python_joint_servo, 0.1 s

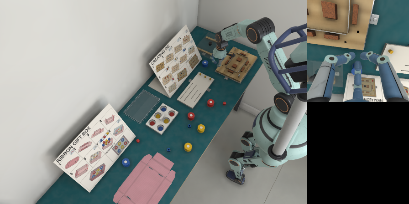R joints 26 42 92 4 40 -97, 481 -243 71, 0 -1 -100, 37 93 -1, 16, tips 0 -16 145, 13 8 145, -14 8 145. Torso joints 292. Base. Camera 52 911 1443, 38 -39 -84, -80 -59 -8
arm.servo_j([0.449, 0.731, 1.603, 0.068, 0.699, -1.685])
arm.gripper.move(0.016)
arm.move_thumb(0.000, -0.016, 0.145)
arm.move_index(0.013, 0.008, 0.145)
arm.move_middle(-0.014, 0.008, 0.145)
torso.move(0.292)
base.move(0.000, 0.000, 0.000)

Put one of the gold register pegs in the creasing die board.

arm.servo_j([0.348, 0.744, 1.567, 0.062, 0.717, -1.622])
arm.gripper.move(0.014)
arm.move_thumb(0.000, -0.019, 0.146)
arm.move_index(0.017, 0.010, 0.147)
arm.move_middle(-0.016, 0.010, 0.147)
